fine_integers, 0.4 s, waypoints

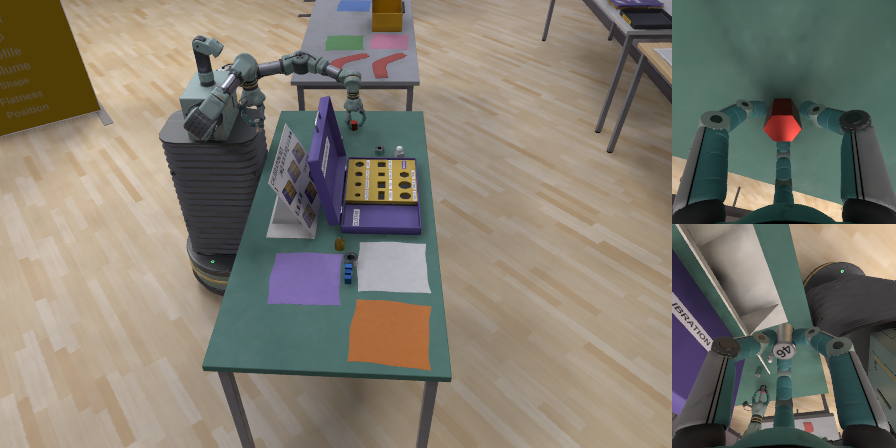R 301 -300 340, 5 0 -100, -65 76 -3, 20, tips 0 -18 146, 16 9 147, -15 9 146. L 649 226 29, 0 0 -100, -50 -87 0, 43, tips 0 29 147, 26 -16 147, -25 -15 147. Base. Camera 764 -2053 1354, -8 75 -66, 100 7 -4
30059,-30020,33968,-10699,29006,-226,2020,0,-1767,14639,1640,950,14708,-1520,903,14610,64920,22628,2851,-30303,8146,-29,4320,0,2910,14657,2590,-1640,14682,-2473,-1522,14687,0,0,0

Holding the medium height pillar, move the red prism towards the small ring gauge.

30020,-30013,34034,-10700,29003,-231,532,100,-550,14102,-161,-251,13608,-112,232,13824,64864,22656,3144,-30304,8148,-35,4797,0,3287,14650,2707,-1547,14685,-2654,-1525,14692,5,-1,0
